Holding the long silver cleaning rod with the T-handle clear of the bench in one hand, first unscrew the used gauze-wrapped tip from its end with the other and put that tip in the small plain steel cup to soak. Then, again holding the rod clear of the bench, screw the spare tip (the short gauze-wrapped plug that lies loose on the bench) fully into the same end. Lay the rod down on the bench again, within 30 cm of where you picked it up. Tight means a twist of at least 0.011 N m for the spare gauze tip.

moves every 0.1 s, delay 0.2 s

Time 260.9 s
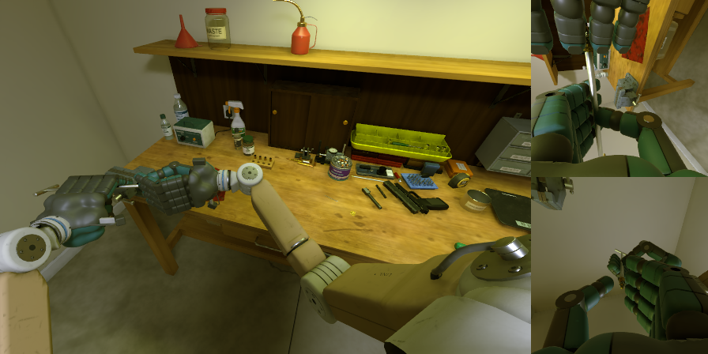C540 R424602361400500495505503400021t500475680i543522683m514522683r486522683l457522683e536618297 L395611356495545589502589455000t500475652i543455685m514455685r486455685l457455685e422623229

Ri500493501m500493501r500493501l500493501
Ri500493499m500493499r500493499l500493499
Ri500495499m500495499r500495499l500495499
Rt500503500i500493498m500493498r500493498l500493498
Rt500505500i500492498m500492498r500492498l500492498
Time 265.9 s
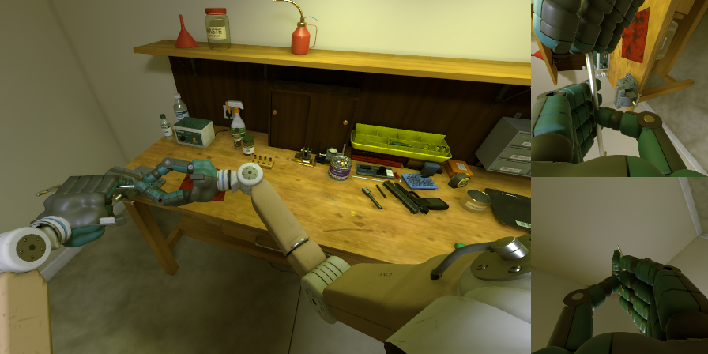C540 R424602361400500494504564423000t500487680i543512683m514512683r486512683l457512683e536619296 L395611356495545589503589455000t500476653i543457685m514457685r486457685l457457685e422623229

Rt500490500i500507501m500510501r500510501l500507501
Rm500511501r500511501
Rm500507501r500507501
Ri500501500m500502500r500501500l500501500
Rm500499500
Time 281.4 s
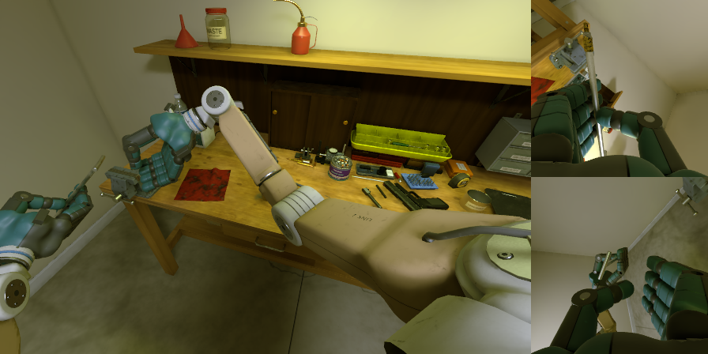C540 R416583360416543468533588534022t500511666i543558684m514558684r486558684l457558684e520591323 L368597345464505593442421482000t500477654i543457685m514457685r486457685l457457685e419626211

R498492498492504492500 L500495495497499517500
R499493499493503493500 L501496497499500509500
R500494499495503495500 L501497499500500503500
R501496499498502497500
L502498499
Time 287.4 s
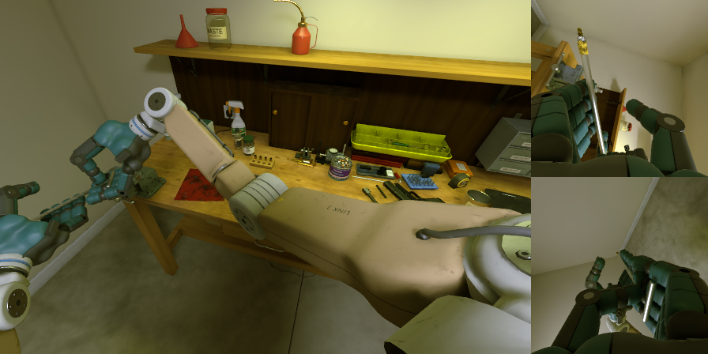C540 R391588353422552465551585513000t500523653i543536684m514536684r486536684l457536684e501579321 L366595344462498593473405487055t500527680i543446685m514446685r486446685l457446685e421626210

R548497515501504500500 L509513474t500502500i500488499m500488499r500488499l500488499
R552503512501505501500 L506508470t500502500i500495499m500495499r500495499l500495499
R552509509501505502500i500496499l500496499 L504506469t500502500i500501499m500501499r500501499l500501499
R552512508501505502500r500496499 L503506471t500502500
R552512508501505502500i500495499m500496499l500495499 L503505476i500503499m500503499r500503499l500503499
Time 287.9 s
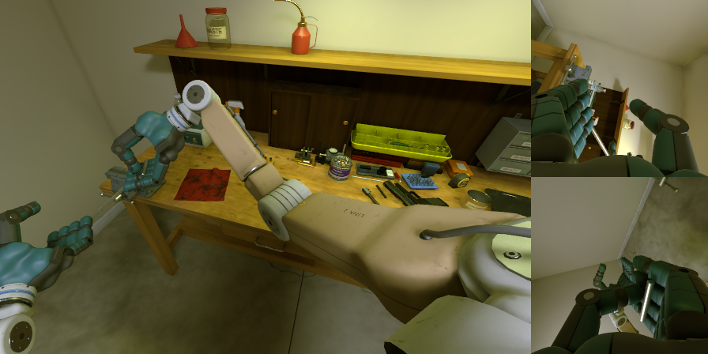C540 R413587360420552472551585510000t500523653i543534684m514534684r486534684l457534684e516589323 L371604331462498593474404487074t500533680i543433685m514433685r486433685l457433685e428629196

R552512509501505501500 L503503483i500502499m500502499r500502499l500502499
R553513509500505501500 L503501490
R553512509500505502500i500495499l500495499 Li500501500m500501500r500501500l500501500
R553512509501505502500
R553513508501505502500 L501499500
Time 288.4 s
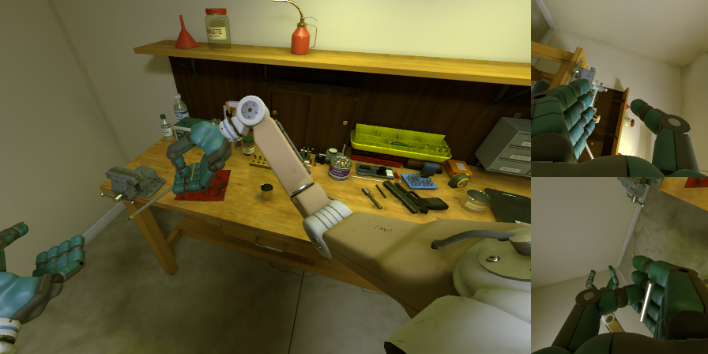C540 R441594367416551482551586507000t500523653i543533683m514533683r486533683l457533683e541601323 L371606322462498593474404487072t500534680i543437683m514437683r486437683l457437683e429627186

R552512508501506502500
R551512507501506501500
R552512506501506501500
R551512506501506501500
R551512505500507501500
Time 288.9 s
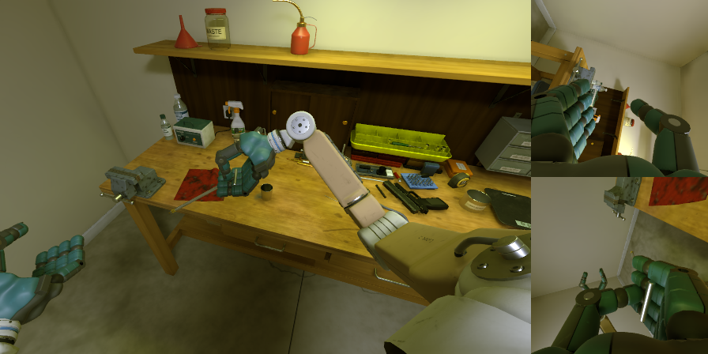C540 R466600372413549492549587504000t500523653i543533683m514533683r486533683l457533683e571604317 L370606322462498593474404487071t500534680i543437684m514437684r486437684l457437684e428627186

R551512504500507501500
R552513503500507500500
R551512502500507500500
R551512502500508501500
R551512503500508501500
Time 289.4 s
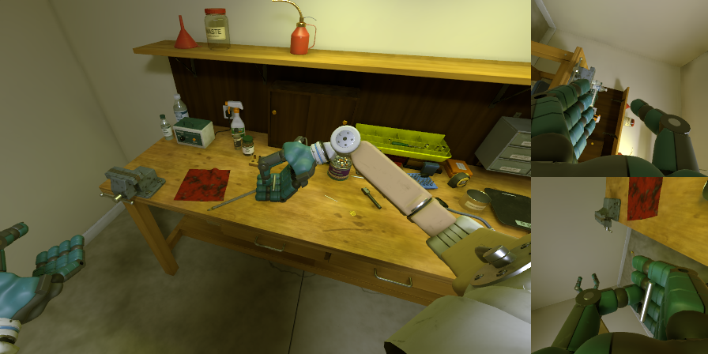C540 R498609376413549505549587497000t500523653i543533683m514533683r486533683l457533683e602595307 L370606322463498593474404487071t500534680i543437684m514437684r486437684l457437684e428627187

R552513503500507500500
R551512503500507500500
R550512502500508500500
R550513502500508500500
R549517501500507500500
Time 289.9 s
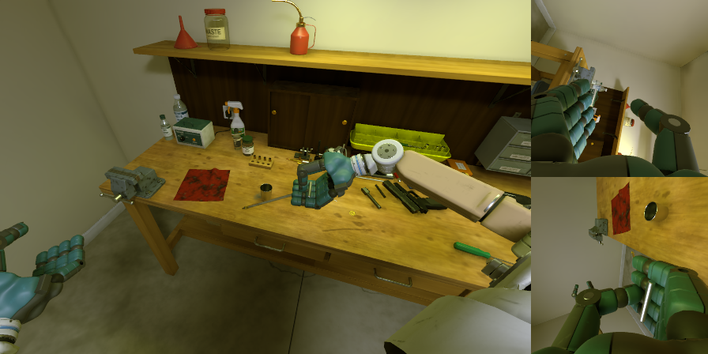C540 R527617378414549517548587490000t500523653i543533683m514533683r486533683l457533683e625578295 L371607322462498592474404487071t500534680i543437684m514437684r486437684l457437684e429627187

R547521501501506500500
R542525500501506501500
R535526498500505501500
R526523497500503500500
R517517497500502499500
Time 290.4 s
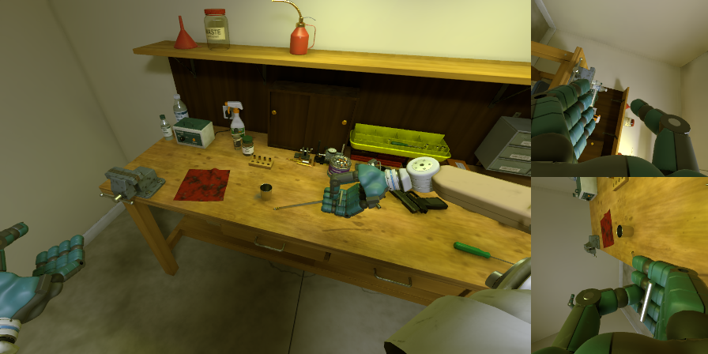C540 R554628380417548528546587485000t500523653i543533683m514533683r486533683l457533683e632569287 L371607322462498592474404487071t500534680i543437684m514437684r486437684l457437684e429627187

R508509498
R502501498
hold
hold
hold
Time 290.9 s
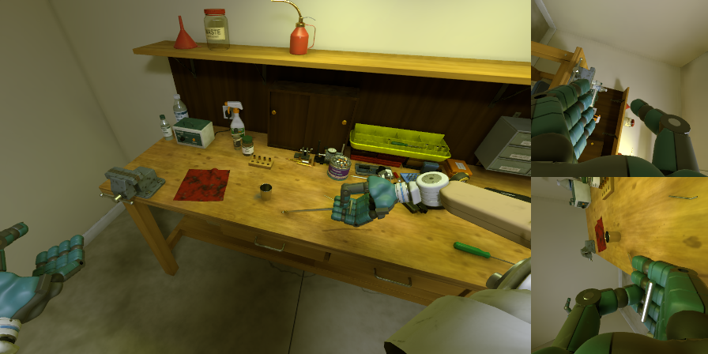C540 R562637380418548531545587483000t500523652i543532683m514533683r486533683l457532683e631573284 L371607322462498592474404487071t500534680i543437684m514437684r486437684l457437684e428627187

hold
R499498498 L498499497
R498497498 L497499497
hold
L499499498
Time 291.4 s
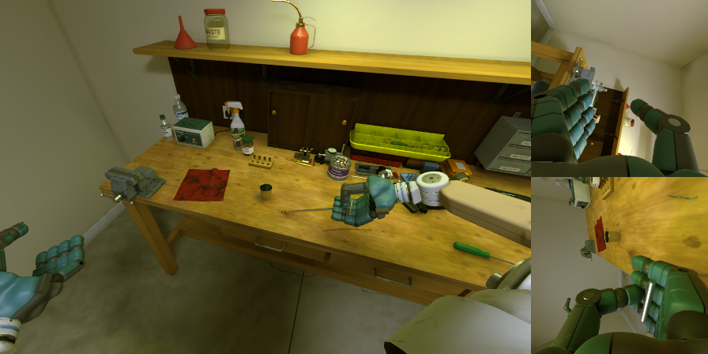C540 R562637380418549531546587483000t500523652i543532683m514532683r486533683l457532683e632573284 L371607322462498592474404487071t500534680i543437684m514437684r486437684l457437684e428627187

hold
hold
R499498498t500492508i500506501m500506501r500506501l500506501
Ri500508501m500508501r500508501l500508501
Rt500492508
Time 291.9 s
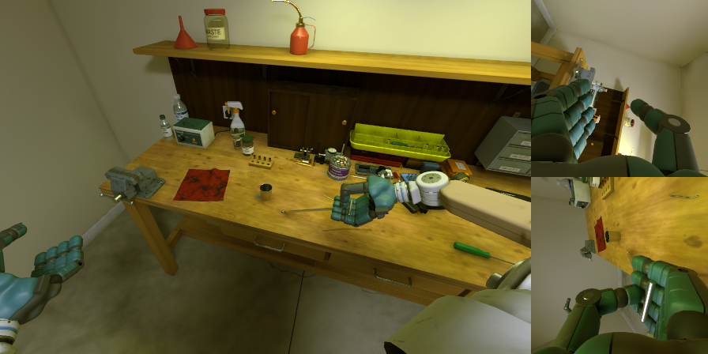C540 R562636380418549531546587483000t500523652i543532683m514532683r486533683l457532683e632573284 L370607322462498592474404487071t500534680i543437684m514437684r486437684l457437684e428627187

Rt500491508i500508501m500508501r500508501l500508501
Rt500491508i500508501m500508501r500508501l500508501
R500498498500500500500t500491508i500508501m500508501r500508501l500508501
Rt500490507i500508501m500508501r500508501l500508501
Rt500490506i500508500m500508500r500508500l500508500
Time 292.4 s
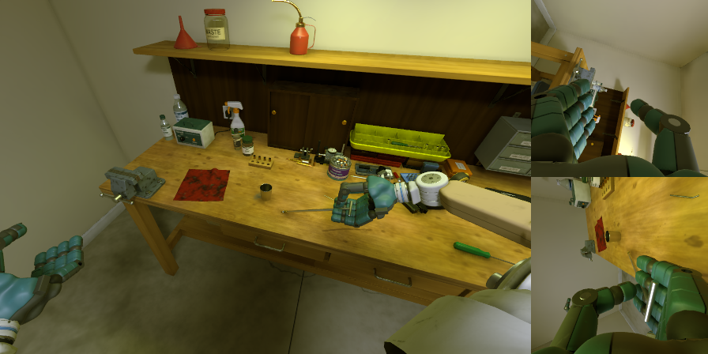C540 R561636380418549531546587483003t500513662i543542684m514542684r486542684l457542684e632573284 L370607322462498592474404487071t500534680i543437684m514437684r486437684l457437684e428627187

Rt500490506i500508500m500508500r500508500l500508500
Rt500490506i500508500m500508500r500508500l500508500
Rt500490506i500508500m500508500r500508500l500508500
Rt500489506i500507500m500507500r500507500l500507500
Rt500489505i500505499m500505499r500505499l500505499
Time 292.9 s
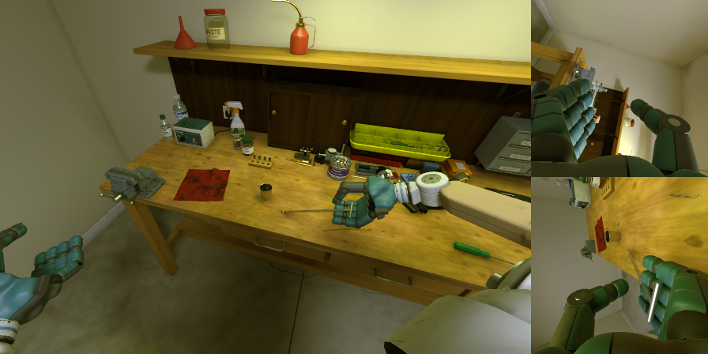C540 R562636380418549531545587483026t500501671i543553685m514553685r486553685l457553685e632573284 L370607322462498592474404487071t500534680i543437684m514437684r486437684l457437684e428627187

Rt500489505
Rt500489504i500503498m500503498r500503498l500503498
Rt500489504
R500500499t500488504i500503498m500503498r500503498l500503498
R502505498499500498500t500489504
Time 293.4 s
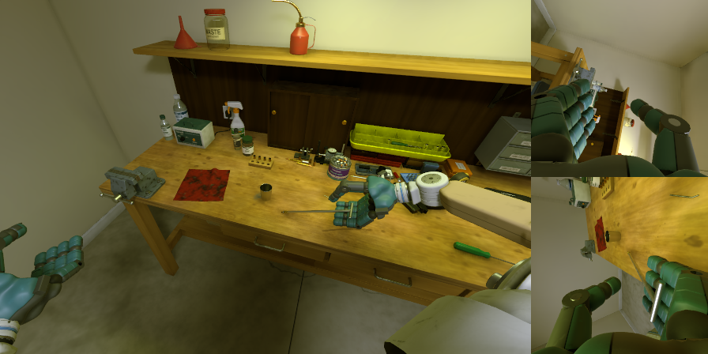C540 R562636380418549531545587483047t500488677i543560684m514560684r486560684l457560684e632573284 L370607322462498592474404487071t500534680i543437684m514437684r486437684l457437684e428627187

R503510497499500497500t500490503i500501500m500501500r500501500l500501500
R504513497499500496500t500491502i500499501m500499501r500499501l500499501
R505516496498500495500t500492501i500497502m500497502r500497502l500497502
R505517496498500495500t500492501
R504518497498500494500t500492500i500497501m500497501r500497501l500497501
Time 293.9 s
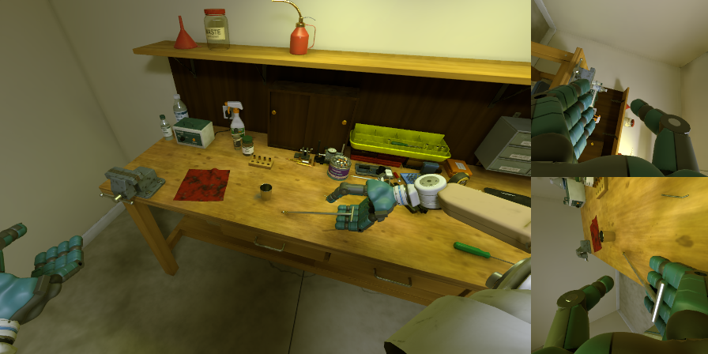C540 R563641379420552530549585481063t500475682i543563683m514563683r486563683l457563683e631576284 L370607322462498592474404487071t500534680i543437684m514437684r486437684l457437684e428627187

R503517497498500493500t500492500
R501513497498500494500t500493500i500499500m500499500r500499500
R501509498498500495500t500492500i500501499m500501499r500501499l500500499
R501507498498500495500t500492500i500502499m500502499r500502499l500502499
R501506498498500493500t500492499i500503498m500503498r500503498l500503498
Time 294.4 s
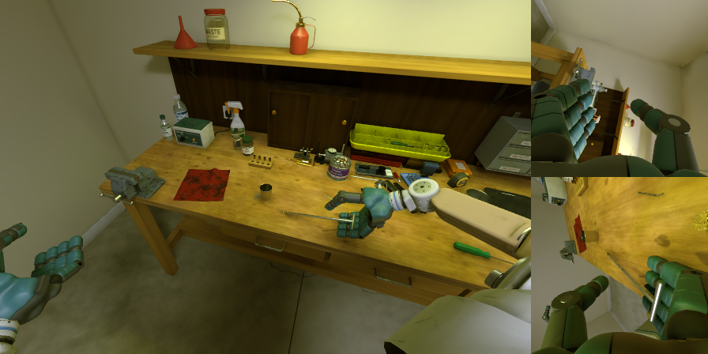C540 R565652378426561528557579478069t500465682i543560684m514560684r486560684l457560684e628581284 L370607322462498592474404487071t500534680i543437684m514437684r486437684l457437684e428627187

R500504498498500491500t500492500i500503499m500503499r500503499l500503499
R500502498497500491500t500492499
R502502498496500491500t500492499
R505502497497500490500t500492499i500499501m500499501r500499501l500499501
R508502496497500491500t500492500i500497502m500497502r500497502l500497502
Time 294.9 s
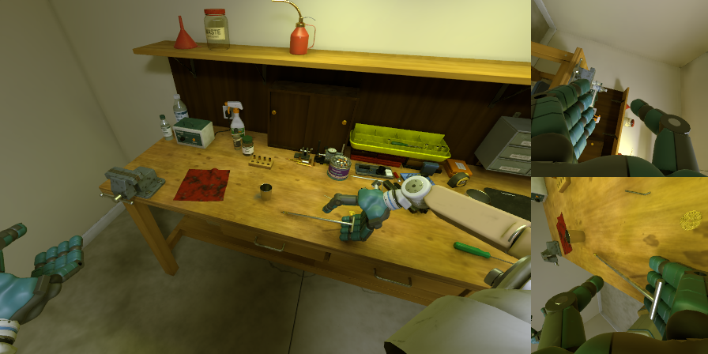C540 R566656378433570525566571475081t500456682i543562683m514562683r486562683l457562683e627582285 L370607322462498592474404487071t500534680i543437684m514437684r486437684l457437684e428627187

R510501494498500494500t500491500
R511499494499500496500t500492499i500497501m500497501r500497501l500497501
R513498493t500493498
R513498494t500493498i500499499m500499499r500499499l500499499
R513498494t500494499i500501499m500501499r500501499l500501499
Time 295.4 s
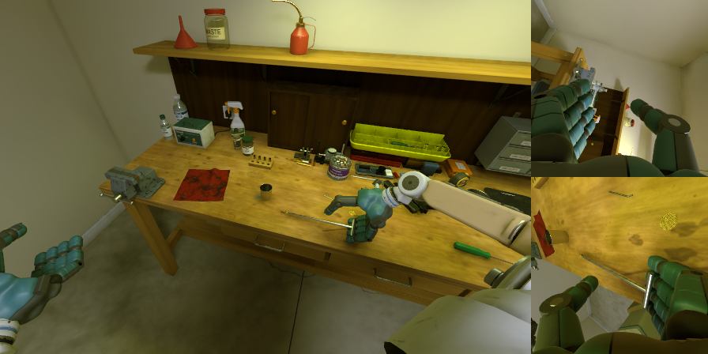C540 R570658376444580521575560472089t500446682i543561684m514561684r486561684l457561684e628579286 L370607322462498592474404487071t500534680i543437684m514437684r486437684l457437684e428627186

R512498494i500503498m500503498r500503498l500503498
R512498494t500498500i500503499m500503499r500503499l500503499
R511498494t500501500i500502500m500502500r500502500l500502500
R509498495
R506498496
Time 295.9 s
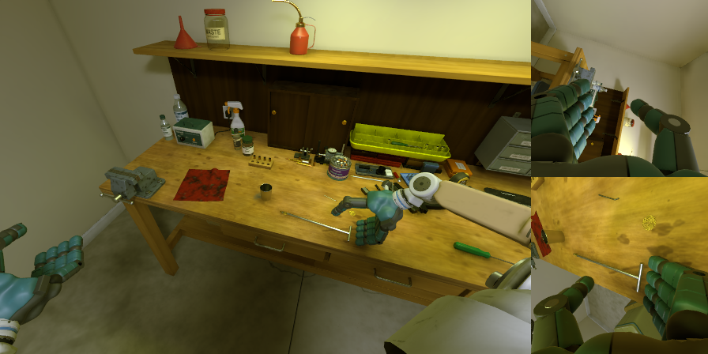C540 R577658374445581521576559471097t500438680i543561683m514561683r486561683l457561683e631574284 L370607322462498592474404487071t500534680i543437684m514437684r486437684l457437684e428627187

hold
hold
Rt500501500
hold
R499491497
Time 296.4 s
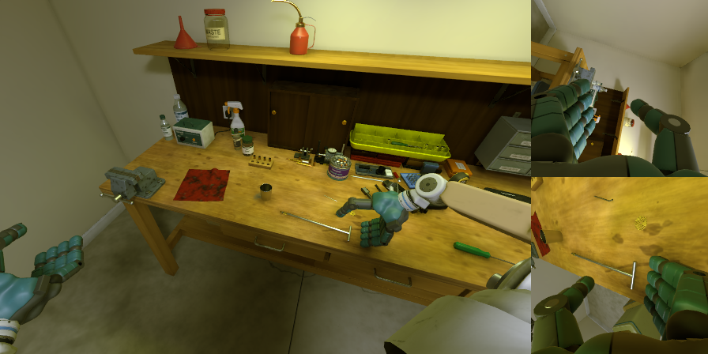C540 R581658372445581521576559472098t500439680i543563683m514563683r486563683l457563683e632572283 L370607322462498592474404487071t500534680i543437684m514437684r486437684l457437684e428627187

R497480496
R490469496
R481462494
R472461492
R465465490
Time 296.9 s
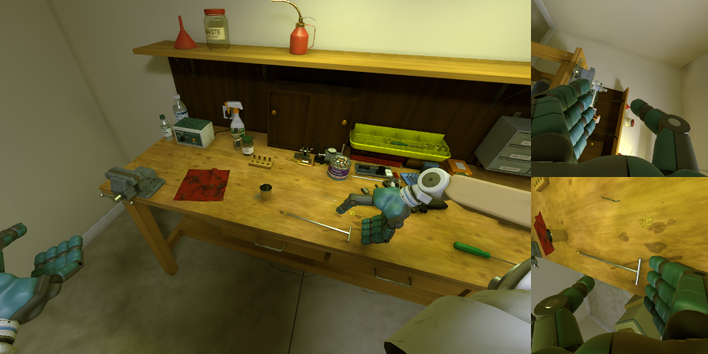C540 R579653372445581521576559471098t500439680i543563683m514563683r486563683l457563683e634564284 L370607322462498592474404487071t500534680i543437684m514437684r486437684l457437684e428627187

R461467490
R460468490
R459469490500498501500
R458473489500497502500
R456476488501496503500
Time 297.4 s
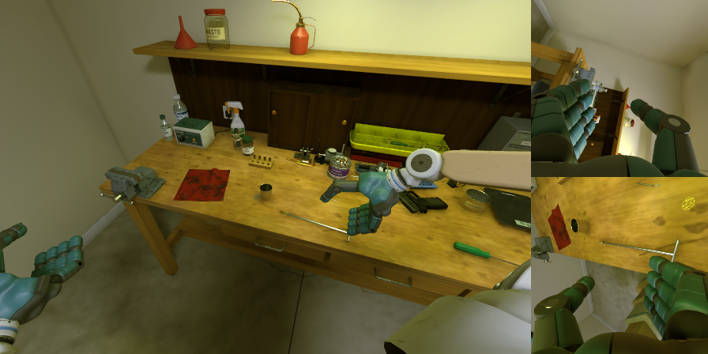C540 R560632368446581521576558471098t500439680i543563683m514563683r486563683l457563683e635540291 L370607322462498592474404487071t500534680i543437684m514437684r486437684l457437684e428627187

R455479486501495503500
R455481486501494503500
R456483487501494503500
R460485488501495504500
R467487490501496503500
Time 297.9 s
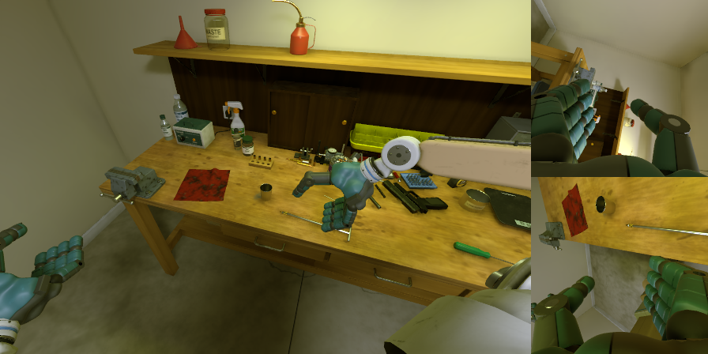C540 R536621362441579517576561478098t500439680i543563683m514563683r486563683l457563683e633549295 L371607322462498592474404487071t500534680i543437684m514437684r486437684l457437684e428627187

R478491493500497502500
R490495495
hold
R501498498
hold
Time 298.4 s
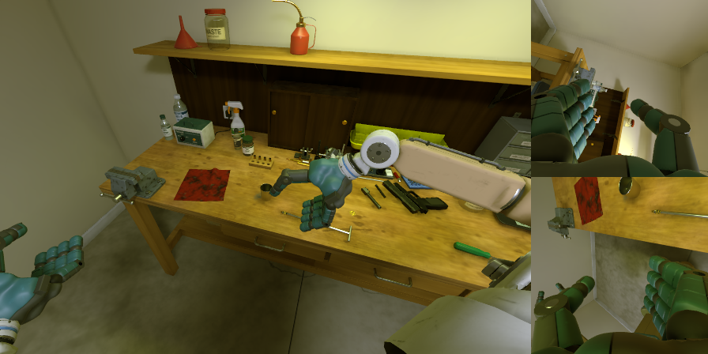C540 R520615358438577514575564483097t500439680i543563683m514563683r486563683l457563683e626568297 L369607322462498593474404487071t500534680i543437684m514437684r486437684l457437684e427627187

hold
hold
hold
hold
hold
